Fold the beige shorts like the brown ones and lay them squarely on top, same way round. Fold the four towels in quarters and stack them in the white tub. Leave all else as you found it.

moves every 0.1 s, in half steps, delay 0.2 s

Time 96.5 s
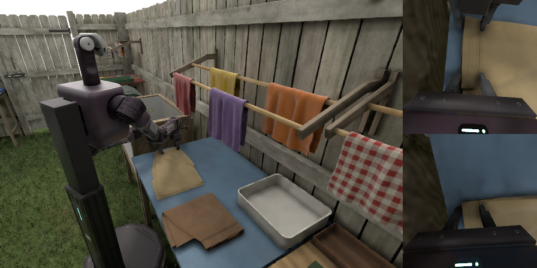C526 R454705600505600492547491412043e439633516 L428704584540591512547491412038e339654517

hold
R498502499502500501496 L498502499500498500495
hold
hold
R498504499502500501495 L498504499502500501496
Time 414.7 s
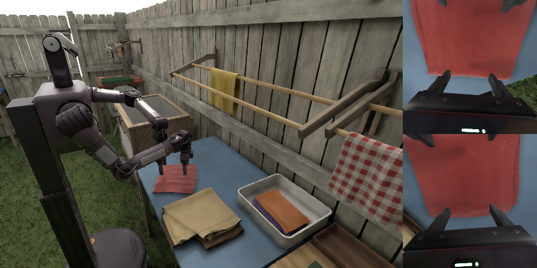C526 R477689511499600500502500600090e407647455 L444689511499600500498500400088e396594561

hold
L497498501
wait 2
R497518501500498500500 L496518500501500498500
R496538500 L493540500501498498500
R497544498498498499500 L491546499
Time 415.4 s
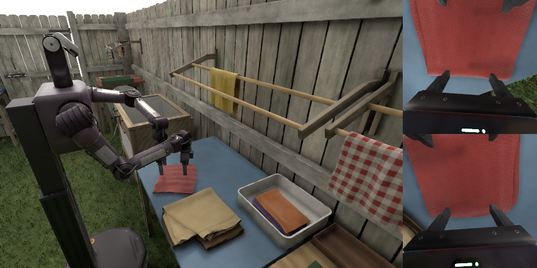C526 R477690511499600501503499600090e407647455 L444690511500600499497499400091e396595561

R498538499499498497500 L494538499500498500500
R496530500 L496530500501498498500
R496524500500498500500 L496524500501498498500
R496518500 L496518500
R498512499 L497514501
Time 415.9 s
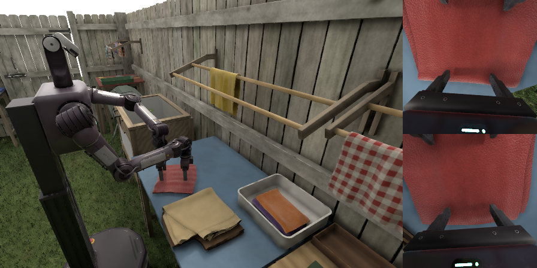C526 R477701511500600500501500600090e407647453 L442701511500600500499500400091e395601558

R497510501 L499510502
R497508501 L498508499500500500497
R498506499 L498506499500500500509
R498504499 L497504501
hold
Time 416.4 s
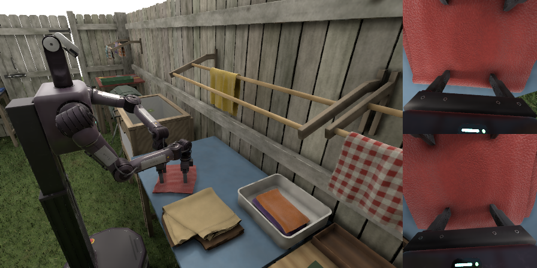C526 R477704511500600500500500600090e407647453 L442704511500600500500500400091e395602557

hold
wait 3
R497504501500500500495 L497504501500500500495
hold
hold
hold
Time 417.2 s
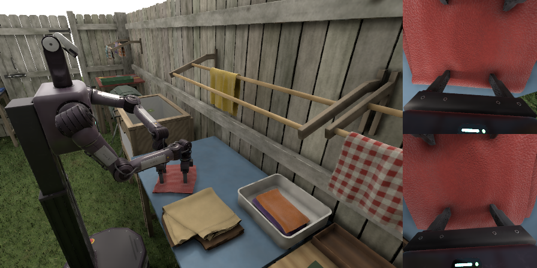C526 R477704511500600500500500600090e408647453 L442704511501600500499500400090e395602557

hold
hold
R498502499500500500495 L497502501500498500495
hold
R498504499500500500497
hold
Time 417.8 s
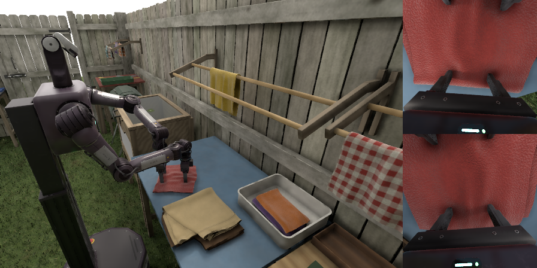C526 R477704511500600500500500600080e408647453 L442704511501600500500500400080e395602558

R497502498500500500497 L497504501502500501495
hold
L497502501500500500497
hold
R498504499500500500495 L497504501500500500497
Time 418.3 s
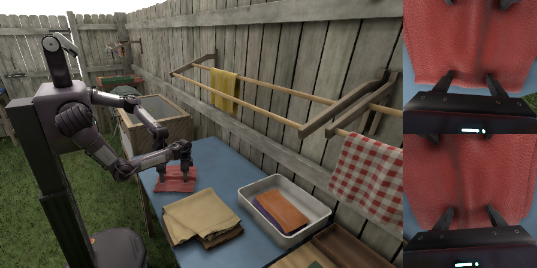C526 R477704511500600500500500600075e407647453 L442704511500600501500501400073e395602557

hold
hold
hold
R498504499500500500495 L497502501500500500495
hold
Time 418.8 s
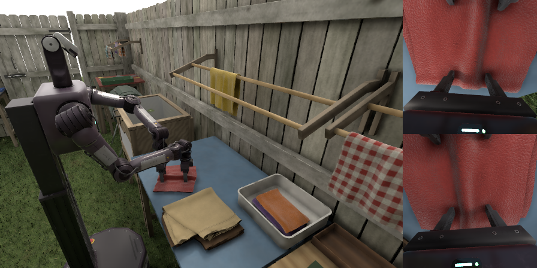C526 R477704511500600500500500600070e407647453 L442704511500600500500500400070e395602557

R497502498500500500497 L497504501500500500497
hold
R497504498499500502497 L497502501500500500497
hold
hold
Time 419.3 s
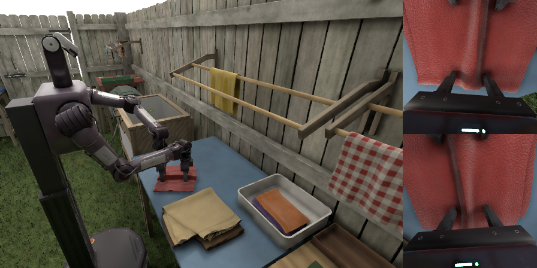C526 R477704511500600500500500600060e407647453 L443704511501600500500500400060e395602557

hold
R497504501500500500495 L497504501500500500495
hold
L496502500500500500497
hold
hold
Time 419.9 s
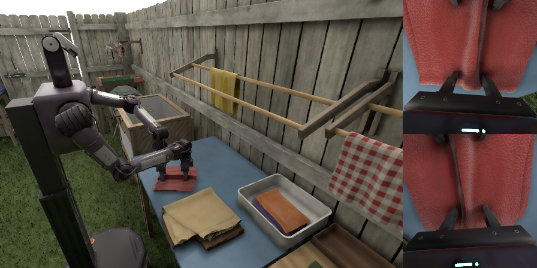C526 R477704511500600500500500600055e408647453 L443704511501600500500500400053e395602557

hold
hold
hold
L496504502502500501503
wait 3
L497504501500500500497
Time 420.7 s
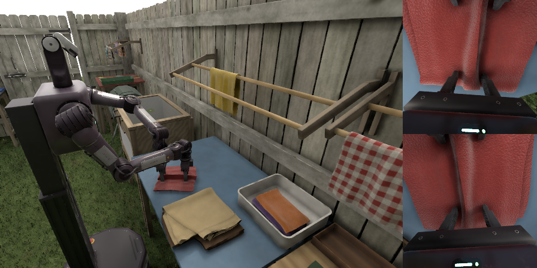C526 R477704511500600500500500600055e408647453 L442704511501600501500501400056e395602557

Le502496497
hold
L497502501500500500496
hold
L496504502500500500503
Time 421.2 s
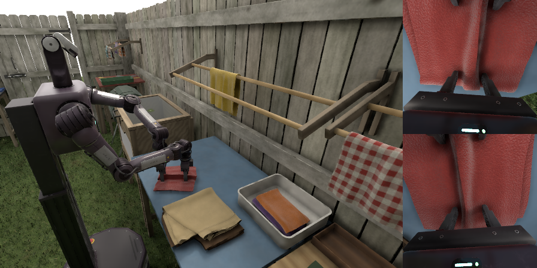C526 R477704511500600500500500600055e408647453 L443704511501600501500501400052e396602557

hold
hold
hold
hold
hold
hold
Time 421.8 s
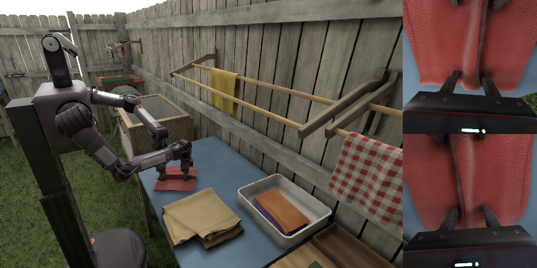C526 R477704511500600500500500600055e408647453 L443704511501600501500501400055e396602557

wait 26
R497502498500500500495 L497502501500500500495
hold
hold
hold
hold
R497504501500500500497
hold
hold
R497504498500500500497 L496504502499500502495
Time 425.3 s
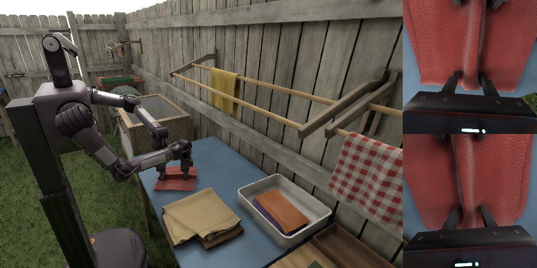C526 R477704511500600500500500600048e407647453 L442704511501600501500501400050e396602557

hold
hold
hold
hold
hold
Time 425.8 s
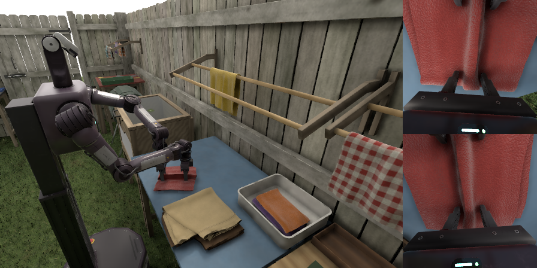C526 R477704511501600500500500600045e407647452 L442704511500600500500500400049e396602557

R498504499500500500495 L497502501500500500495
hold
L497504501500500500497
hold
hold
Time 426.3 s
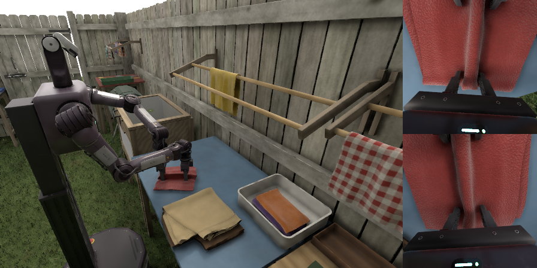C526 R477704511501600500499500600044e407647452 L442704511501600500500500400038e396602557

hold
R497504498499502502495 L497502501502500501497
hold
R496504500500500500497 L497504501500500500497
hold
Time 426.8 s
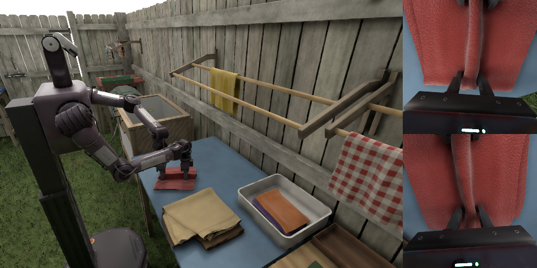C526 R477704511500600500500500600036e408647453 L442704511500600501500501400036e396602557

R497504498
hold
R497504498499500502496 L497502501500500500496
hold
R497504501500500500500
hold
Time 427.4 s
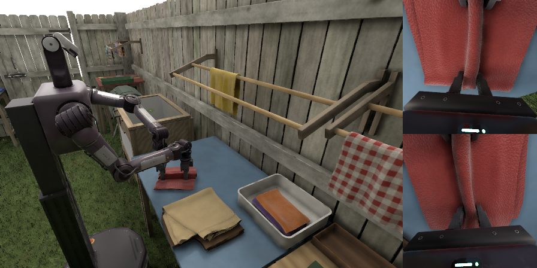C526 R477704511500600500500500600030e408647453 L443704511501600500500500400030e396602557

R497504498500500500495 L497504501500500500495
hold
hold
hold
R498504499500500500495 L496504502500500500495
hold
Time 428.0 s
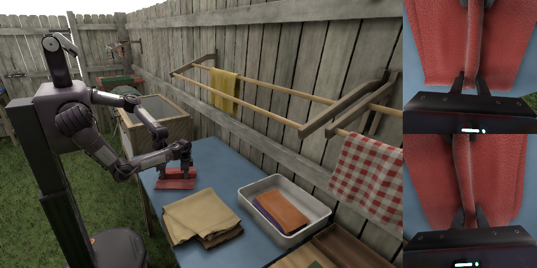C526 R477704511500600500500500600026e407647452 L443704511501600500500500400027e396602557

R497504498500500500497 L497504501500500500496
hold
R498504499499500502495 L497504501500500500495
hold
L495504501499500502495
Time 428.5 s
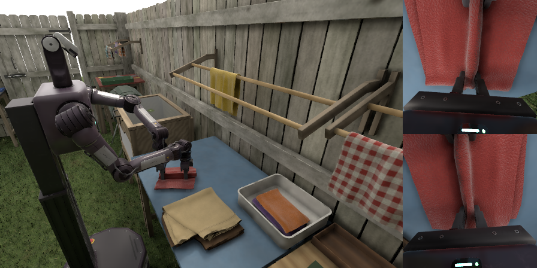C526 R477704511500600500500500600017e408647453 L443704511501600500500500400020e396602557

hold
R497504501500500500495 L496504500502500501495
hold
R498504499500500500495 L495504501500500500495
hold
